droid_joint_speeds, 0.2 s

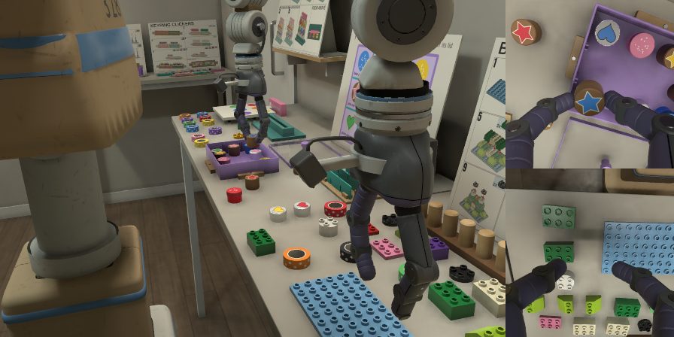R joints 107 51 -124 123 -67 -2 68, 312 -330 118, 0 0 -100, 0 100 0, 43, tips 0 -30 146, 0 29 146. L joints 93 46 -111 106 -71 -3 79, 363 322 88, 1 0 -100, -36 93 0, 24, tips 0 20 146, 0 -21 146. Torso joints 596. Base. Camera 111 -656 363, 23 92 -33, 96 -26 -5

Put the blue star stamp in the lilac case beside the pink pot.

[0.00, 0.00, 0.00, -0.01, 0.00, 0.00, -0.01, 0.66, 0.000, 0.000, 0.000, 0.000, 0.000, 0.000, -0.17, 0.39, -0.03, 0.05, 0.13, -0.19, 0.16, 0.93, 0.000, 0.000, 0.000, 0.000, 0.000, 0.000, 0.000, 0.000, 0.000, 0.00]
